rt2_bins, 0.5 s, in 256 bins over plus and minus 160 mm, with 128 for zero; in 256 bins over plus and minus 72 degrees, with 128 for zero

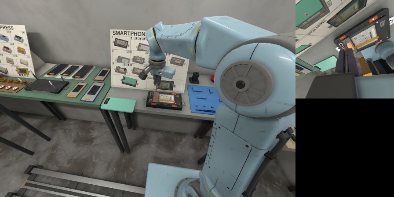R 449 214 99, 2 -1 -100, -34 -94 1, 7. Base. Head 8 46. Camera 19 195 426, 69 10 -72, 14 -99 0

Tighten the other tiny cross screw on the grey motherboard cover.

0 130 126 128 129 128 31 253 128 128 128 128 128
